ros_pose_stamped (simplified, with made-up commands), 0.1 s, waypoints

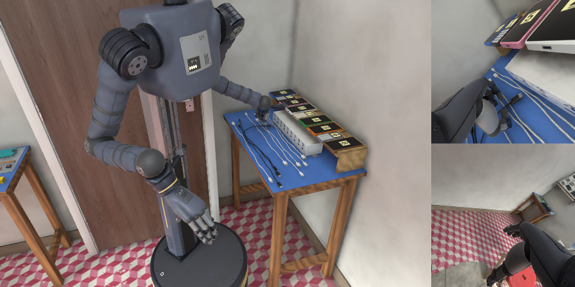R 340 -300 209, 0 0 -100, 99 17 0, 96, tips 15 -12 123, 21 106 124, 4 106 125, -13 107 122, -28 104 102. L 38 592 26, -5 7 -100, 55 -83 -9, 11, tips 18 -29 107, 18 -65 108, 6 -43 74, -10 -40 66, -22 -40 59. Base. Camera 752 -673 830, -55 64 -54, 78 62 -5
right_pose: {position: {x: 0.3403, y: -0.3004, z: 0.2089}, orientation: {x: -0.644, y: -0.765, z: 0.002, w: 0.000}}
right_gripper: {position: 0.0960}
right_thumb: {thumb_x: 0.0150, thumb_y: -0.0121, thumb_z: 0.1230}
right_index: {index_x: 0.0211, index_y: 0.1057, index_z: 0.1242}
right_middle: {middle_x: 0.0039, middle_y: 0.1064, middle_z: 0.1253}
right_ring: {ring_x: -0.0126, ring_y: 0.1068, ring_z: 0.1216}
right_little: {little_x: -0.0282, little_y: 0.1044, little_z: 0.1022}
left_pose: {position: {x: 0.0380, y: 0.5923, z: 0.0260}, orientation: {x: -0.957, y: -0.286, z: 0.015, w: 0.043}}
left_gripper: {position: 0.0106}
left_thumb: {thumb_x: 0.0175, thumb_y: -0.0287, thumb_z: 0.1065}
left_index: {index_x: 0.0176, index_y: -0.0654, index_z: 0.1078}
left_middle: {middle_x: 0.0063, middle_y: -0.0433, middle_z: 0.0742}
left_ring: {ring_x: -0.0099, ring_y: -0.0404, ring_z: 0.0660}
left_little: {little_x: -0.0216, little_y: -0.0396, little_z: 0.0590}
base: {forward: 0.0000, left: 0.0000, turn_left: 0.000}

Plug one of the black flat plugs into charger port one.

right_pose: {position: {x: 0.3399, y: -0.3002, z: 0.2081}, orientation: {x: -0.644, y: -0.765, z: 0.000, w: 0.000}}
right_thumb: {thumb_x: 0.0149, thumb_y: -0.0120, thumb_z: 0.1231}
right_index: {index_x: 0.0211, index_y: 0.1056, index_z: 0.1243}
right_middle: {middle_x: 0.0039, middle_y: 0.1063, middle_z: 0.1253}
right_ring: {ring_x: -0.0126, ring_y: 0.1067, ring_z: 0.1216}
right_little: {little_x: -0.0282, little_y: 0.1043, little_z: 0.1022}
left_pose: {position: {x: 0.0375, y: 0.5928, z: 0.0255}, orientation: {x: -0.957, y: -0.287, z: 0.015, w: 0.043}}
left_gripper: {position: 0.0114}
left_thumb: {thumb_x: 0.0174, thumb_y: -0.0276, thumb_z: 0.1065}
left_index: {index_x: 0.0174, index_y: -0.0657, index_z: 0.1077}
left_middle: {middle_x: 0.0062, middle_y: -0.0432, middle_z: 0.0744}
left_ring: {ring_x: -0.0100, ring_y: -0.0406, ring_z: 0.0654}
left_little: {little_x: -0.0211, little_y: -0.0397, little_z: 0.0576}
base: {forward: -0.0001, left: 0.0000, turn_left: 0.001}
